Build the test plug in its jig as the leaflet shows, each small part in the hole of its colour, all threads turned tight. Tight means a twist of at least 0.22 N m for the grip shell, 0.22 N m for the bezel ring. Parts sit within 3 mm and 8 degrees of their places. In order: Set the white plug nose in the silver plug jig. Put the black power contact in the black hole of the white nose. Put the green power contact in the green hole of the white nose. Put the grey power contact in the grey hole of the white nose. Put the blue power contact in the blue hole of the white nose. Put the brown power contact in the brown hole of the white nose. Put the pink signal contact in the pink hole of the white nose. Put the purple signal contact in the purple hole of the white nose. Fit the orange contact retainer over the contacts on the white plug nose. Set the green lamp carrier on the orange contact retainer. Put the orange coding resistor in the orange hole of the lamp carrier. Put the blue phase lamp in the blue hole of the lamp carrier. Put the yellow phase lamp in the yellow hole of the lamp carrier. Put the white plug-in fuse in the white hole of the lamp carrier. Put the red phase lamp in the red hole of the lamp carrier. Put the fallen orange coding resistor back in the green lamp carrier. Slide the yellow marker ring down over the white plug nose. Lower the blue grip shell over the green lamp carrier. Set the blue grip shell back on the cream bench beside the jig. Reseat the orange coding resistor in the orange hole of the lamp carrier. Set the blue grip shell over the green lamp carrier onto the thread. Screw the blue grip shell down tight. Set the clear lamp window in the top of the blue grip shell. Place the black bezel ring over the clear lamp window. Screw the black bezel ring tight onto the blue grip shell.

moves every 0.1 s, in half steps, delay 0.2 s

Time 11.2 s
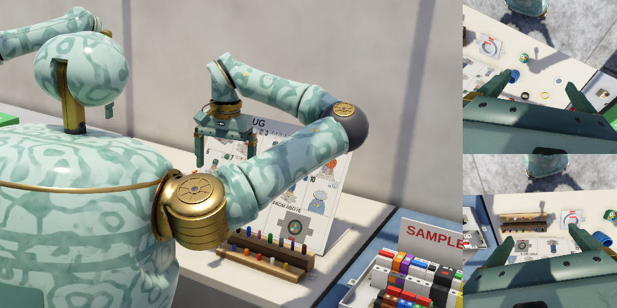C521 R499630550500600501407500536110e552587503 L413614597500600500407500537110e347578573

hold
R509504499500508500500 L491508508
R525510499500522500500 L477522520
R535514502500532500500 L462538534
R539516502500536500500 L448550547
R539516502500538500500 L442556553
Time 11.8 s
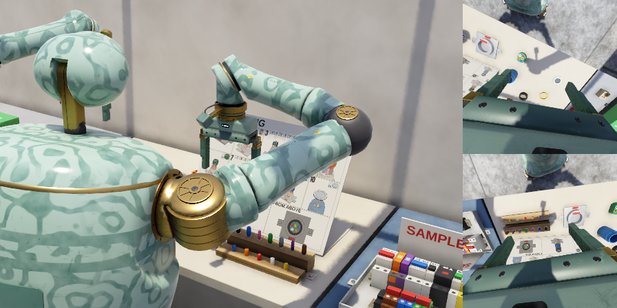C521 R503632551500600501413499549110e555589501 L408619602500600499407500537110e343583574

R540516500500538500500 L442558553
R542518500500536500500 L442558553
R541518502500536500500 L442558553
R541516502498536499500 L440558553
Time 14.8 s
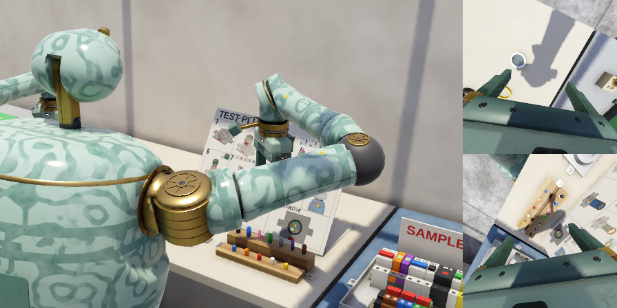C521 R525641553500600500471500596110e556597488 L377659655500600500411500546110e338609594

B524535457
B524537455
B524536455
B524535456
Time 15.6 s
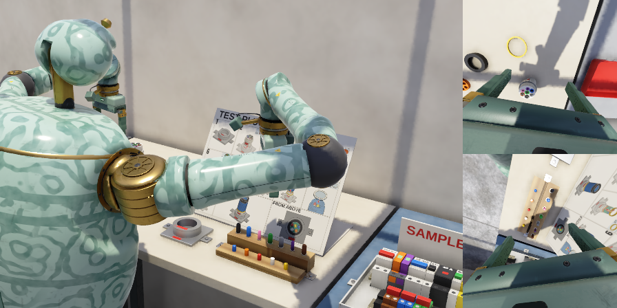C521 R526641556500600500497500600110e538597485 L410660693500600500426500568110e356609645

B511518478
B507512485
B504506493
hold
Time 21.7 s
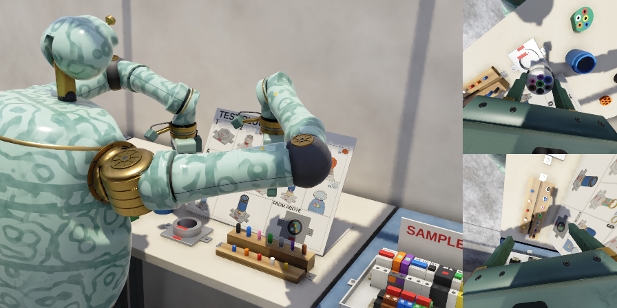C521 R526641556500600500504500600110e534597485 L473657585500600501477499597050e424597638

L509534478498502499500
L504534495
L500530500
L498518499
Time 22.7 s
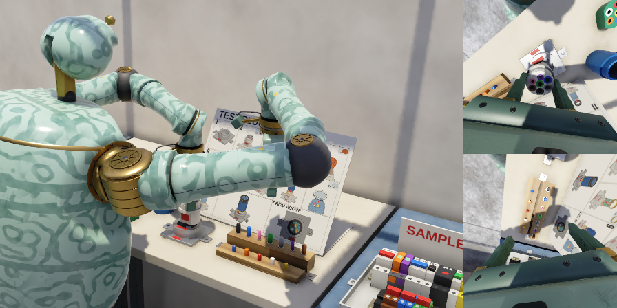C521 R526641557500600500504500600110e534597485 L476667578500600500479500598050e429604634

L489510509
L489508507500498500500
hold
hold
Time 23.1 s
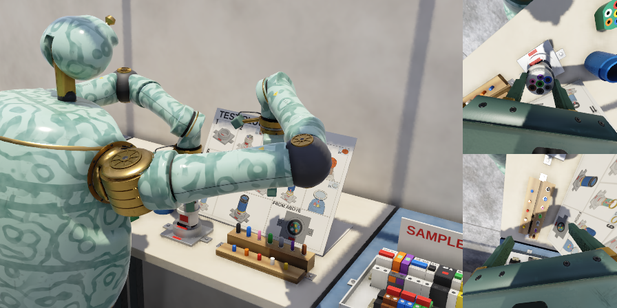C521 R526641557500600500504500600110e534597485 L474669580500600500478500598050e428605636

hold
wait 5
L498504499e499512502
L498508499
L500506500
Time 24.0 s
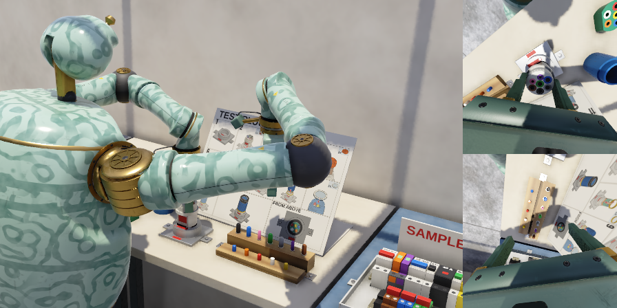C521 R526641556500600500504500600110e534597485 L474669580500600500478500598050e428606636

hold
L498498499
hold
hold
hold
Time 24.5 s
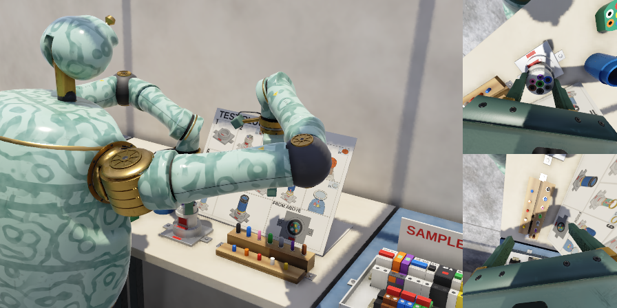C521 R526641557500600500504500600110e534597485 L474670580500600500478500598050e428607636

L500508500
L498520499
L498522499
L498520499
hold
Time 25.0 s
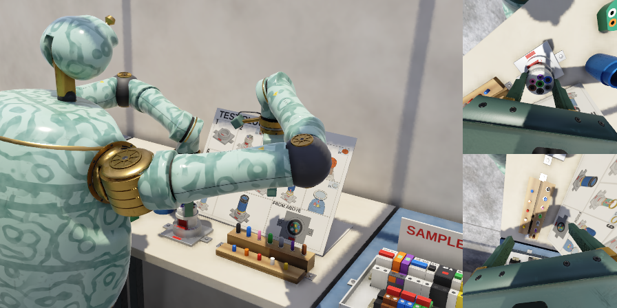C521 R526641557500600500504500600110e534597485 L474673580500600500478500598050e428609636

L500502500
hold
hold
L498502499500500500515
hold
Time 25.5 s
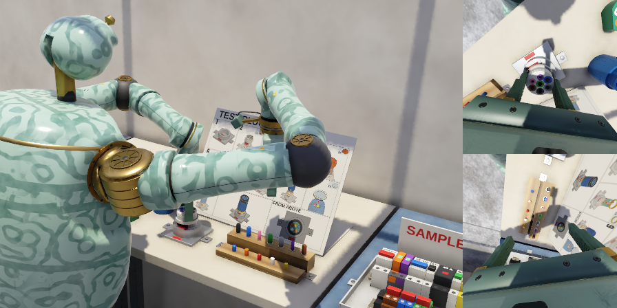C521 R526641556500600500504500600110e534597485 L474675580500600500478500598050e428610636

hold
hold
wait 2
R483516509500500500460 L500476500
R464534520500500500460 L499454504
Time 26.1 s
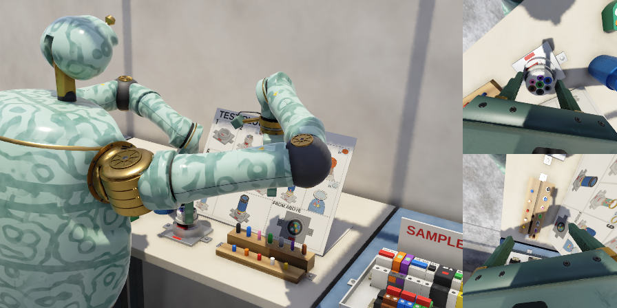C521 R526641556500600500504500600110e534597485 L474676580500600500478500598065e428611636

R449548530500498500460 L492448527500502500500
R441558536500498500460 L483454555500506500500
R443560535500500500460 L476472578500510500500
R452556527500500500482 L474492592500510500500e435512549
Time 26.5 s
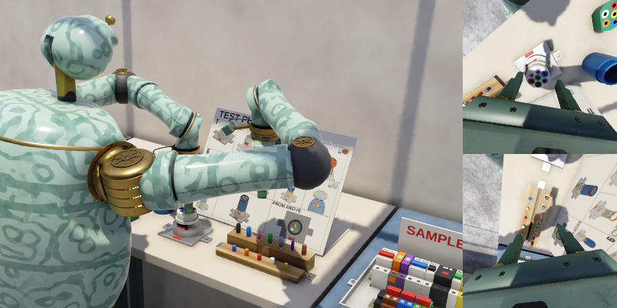C521 R517650562500600500503500600055e535602493 L472666584500600500479500598065e423603640

R469552518 L473502596501510502500e432520546
R484548510 L472502598502510501500e429518541
R493538502 L470502598502510501500e428518537
R496528499 L470504598502512501500
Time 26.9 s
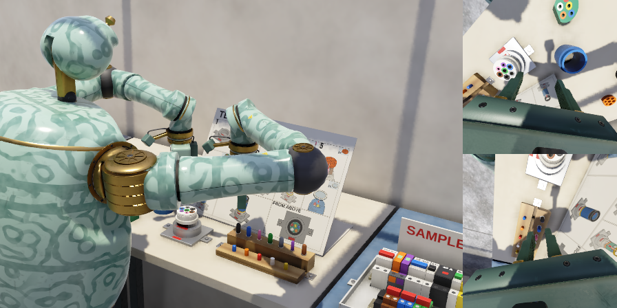C521 R509662567500600499503501600022e535608500 L467664605500600499487500599065e407607651

R500512500 L472504598500512500500
L470506598500510500500
R498500499 L470506598502510501500
L476508597502510501500
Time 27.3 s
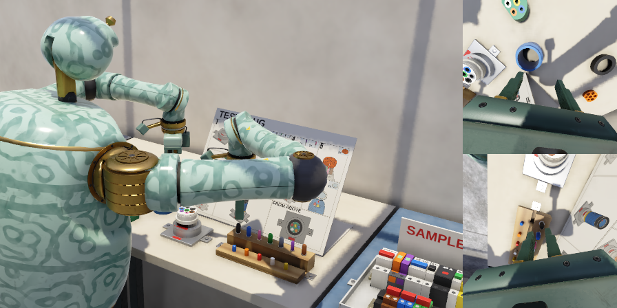C521 R508668567500600500503500600022e535611500 L461665627500600499496501600065e392611656

L503510591502510501500
L531512585502512501500
L548512582502512501500
L554512582502510501500
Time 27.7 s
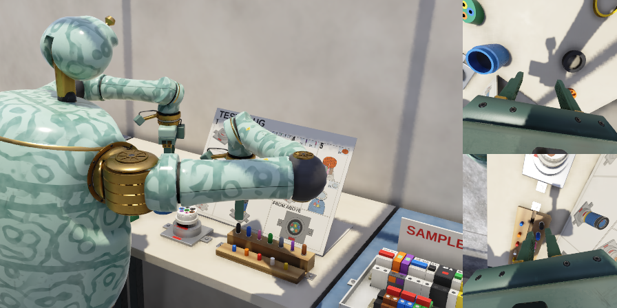C521 R508668567500600500503500600022e535611500 L459668648500600499504501600065e388614657

L558512578502510501500
L557512574502510499500
L543510557502508499500
L530506538502506499500
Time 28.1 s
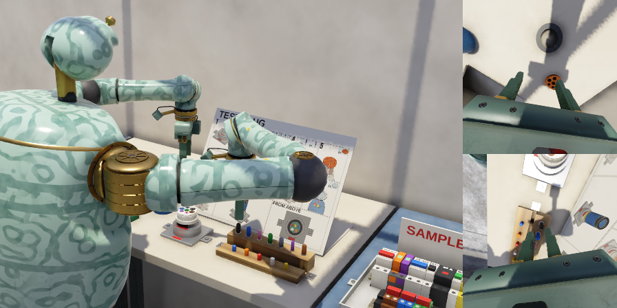C521 R508668567500600500503500600022e535611500 L471671666499600499513501599065e401618653

L516502517
L508500502
hold
hold
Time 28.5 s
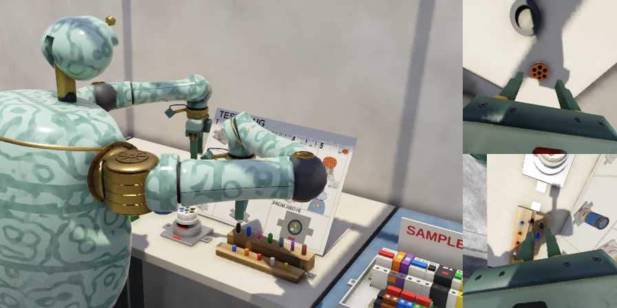C521 R508668567500600500503500600022e535611500 L476672674499600500516500599065e407618650

hold
hold
R499520504502500499500
R498542508
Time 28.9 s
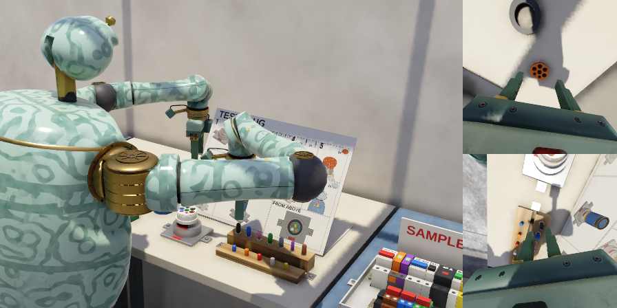C521 R508668567500600500503500600022e535611500 L476672673500600500516500599065e407618650

R498544506
R499534502
R500518500 L498498499
hold
